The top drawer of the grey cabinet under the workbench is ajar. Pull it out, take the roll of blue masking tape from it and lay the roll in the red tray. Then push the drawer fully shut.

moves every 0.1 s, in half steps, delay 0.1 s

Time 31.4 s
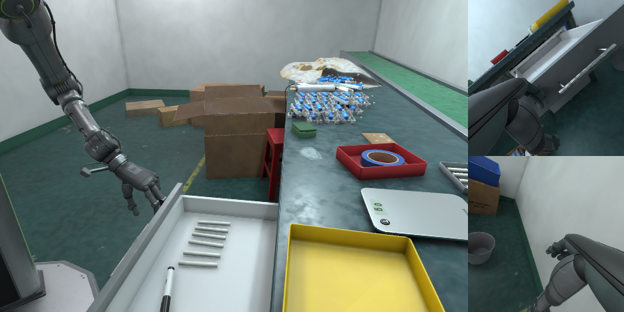C524 R361566225500600500558500418114t518487647i525624648m505625649r485625645l467623622e292562288 L432637444515599495407516534069t518488648i528401649m508403649r488452578l475454571e346553515

L630504476496496486500m500496500
L632504476496496486500
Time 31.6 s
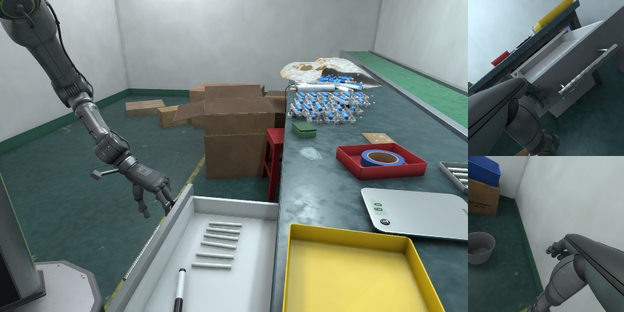C524 R361566225500600500558500418114t518487647i525624648m505625649r485625645l467623622e292562288 L441637443518598494407519532069t518489648i528401649m508403649r488452578l475454571e355555516

L632504476496496484500m499496499
L632502476496496484500m499496499
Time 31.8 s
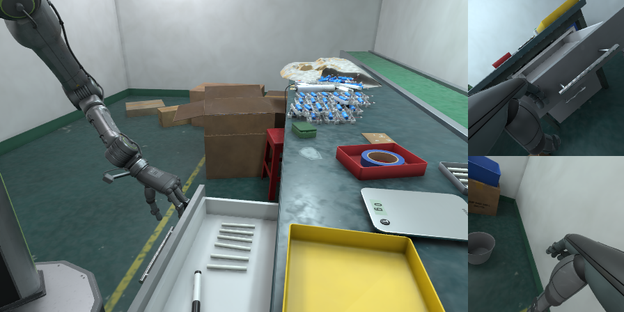C524 R361566225500600500558500418114t518487647i525624648m505625649r485625645l467623622e292562288 L451638441522597493408523531069t518489648i528401649m508402649r488452578l475454571e364557515

L632502476496496484500m499495499
L632502476496496484500
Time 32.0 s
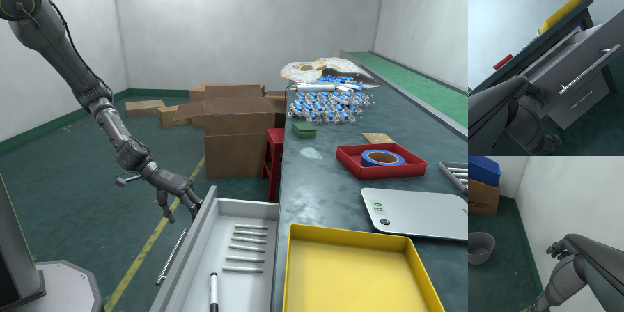C524 R361566225500600500558500418114t518487647i525624648m505625649r485625645l467623622e292562288 L461638439526596492409527530070t518489648i528401649m507401649r488452578l475454571e372559514

L632502476496496484500
L632504476496496484500
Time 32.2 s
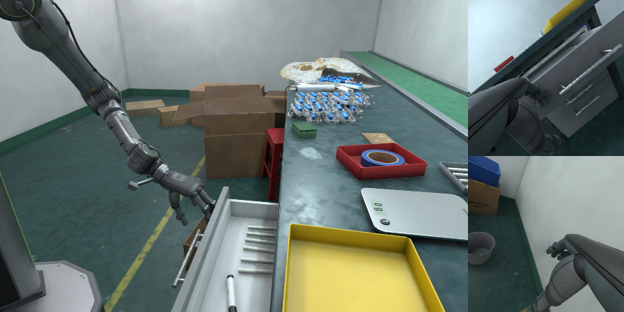C524 R361566225500600500558500418114t518487647i525624648m505625649r485625645l467623622e292562288 L472639437530595491410531529070t518489648i528401649m507401648r488452578l475454571e381561512

L630502476496496484500m500495501
L630502476496494484500m500494501
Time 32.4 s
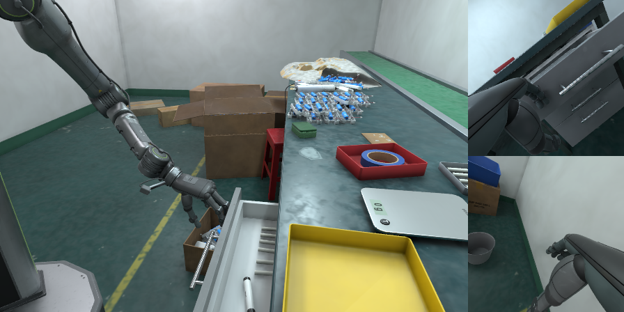C524 R361566225500600500558500418114t518487647i525624648m505625649r485625645l467623622e292562288 L482639435534594490411535528069t518489648i528401649m507402648r488452578l475454571e388563509

L630502476496494484500
L630502476496494484500
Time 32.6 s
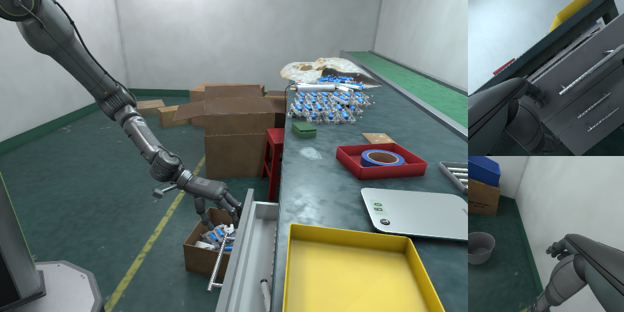C524 R361566225500600500558500418114t518487647i525624648m505625649r485625645l467623622e292562288 L495640432538592489412540526070t518489648i528401649m507401649r488452578l475454571e399565503

L626502476496496486500m500494501
L616502478496496488500
